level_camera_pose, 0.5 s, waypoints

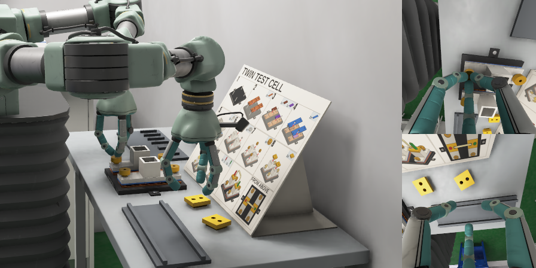R 4 435 1225, 0 100 1, -32 1 -95, 55, tips 0 -35 146, 31 17 147, -31 18 147. L -183 466 1525, 0 100 0, 56 0 83, 6, tips 0 11 147, 9 -5 147, -9 -6 147. Base. Camera 535, 1 27 96, 100 -4 0
R501609556500600501468501405055t500500500i500500500m500500500 L454617631500600500556500583006t500500500i500500500m500500500 B500500500

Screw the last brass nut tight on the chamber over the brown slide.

L454619631500600500559500581006
